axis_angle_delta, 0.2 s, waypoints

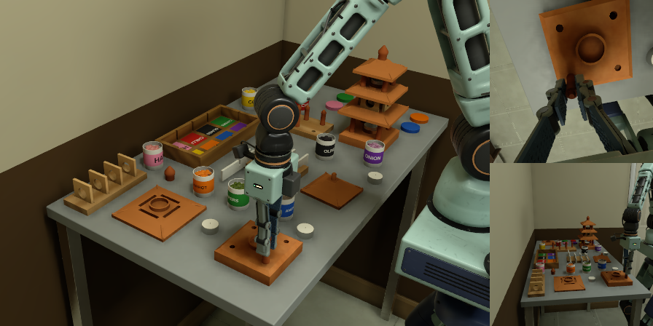R 327 240 80, 0 0 -100, 6 -100 0, 15. Base. Camera -94 974 748, 47 -72 -51, -82 -56 4

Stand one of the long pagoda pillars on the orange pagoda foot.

position: 0.0 0.0 -0.2; rotation: 0.61 -0.73 -0.31 0.1; gripper: 1.0
base: 0.0 0.0 0.0
